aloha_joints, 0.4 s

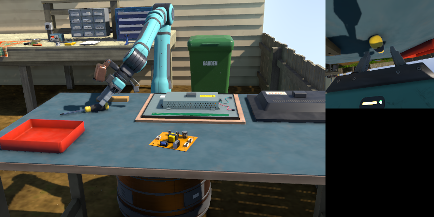R joints 7 -20 132 -49 53 84, 489 -186 894, 29 -64 -71, 91 41 0, 57. Base. Camera 1706 240 1296, -93 -12 -33, -12 99 -4
[0.118, -0.352, 2.301, -0.858, 0.924, 1.474, 0.52, 0.000, 0.000, 0.000]

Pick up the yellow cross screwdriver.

[0.119, -0.339, 2.343, -0.891, 0.885, 1.522, 0.52, 0.000, 0.000, 0.000]
